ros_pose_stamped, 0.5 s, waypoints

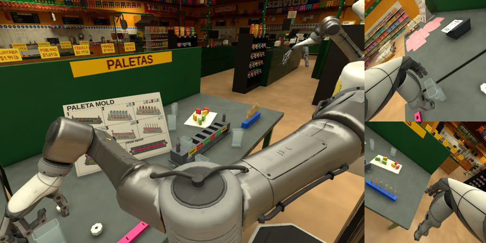R 371 -562 1153, 0 0 -100, 100 0 0, 104, tips 9 -10 133, 25 112 135, 7 113 135, -11 113 131. L 564 754 916, 0 0 -100, 1 -100 0, 74, tips 11 -6 134, 26 -96 135, 7 -96 135, -11 -44 71. Base. Camera 120 734 1328, 61 -66 -44, -74 -67 -1
right_pose: {position: {x: 0.3707, y: -0.5624, z: 1.1530}, orientation: {x: -0.707, y: -0.707, z: 0.000, w: 0.001}}
right_gripper: {position: 0.1037}
right_thumb: {thumb_x: 0.0088, thumb_y: -0.0100, thumb_z: 0.1331}
right_index: {index_x: 0.0249, index_y: 0.1122, index_z: 0.1349}
right_middle: {middle_x: 0.0065, middle_y: 0.1127, middle_z: 0.1353}
right_ring: {ring_x: -0.0114, ring_y: 0.1131, ring_z: 0.1314}
left_pose: {position: {x: 0.5640, y: 0.7542, z: 0.9163}, orientation: {x: 1.000, y: 0.003, z: -0.001, w: 0.001}}
left_gripper: {position: 0.0736}
left_thumb: {thumb_x: 0.0113, thumb_y: -0.0060, thumb_z: 0.1339}
left_index: {index_x: 0.0256, index_y: -0.0957, index_z: 0.1355}
left_middle: {middle_x: 0.0071, middle_y: -0.0958, middle_z: 0.1355}
left_ring: {ring_x: -0.0112, ring_y: -0.0439, ring_z: 0.0712}
base: {forward: 0.0000, left: 0.0000, turn_left: 0.000}

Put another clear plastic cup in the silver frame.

right_pose: {position: {x: 0.3708, y: -0.5623, z: 1.1530}, orientation: {x: -0.707, y: -0.707, z: 0.000, w: 0.001}}
left_pose: {position: {x: 0.5670, y: 0.7565, z: 0.8890}, orientation: {x: 1.000, y: 0.007, z: -0.003, w: -0.002}}
left_gripper: {position: 0.0572}
left_thumb: {thumb_x: 0.0130, thumb_y: -0.0142, thumb_z: 0.1339}
left_index: {index_x: 0.0256, index_y: -0.0862, index_z: 0.1355}
left_middle: {middle_x: 0.0071, middle_y: -0.0864, middle_z: 0.1355}
left_ring: {ring_x: -0.0112, ring_y: -0.0438, ring_z: 0.0708}
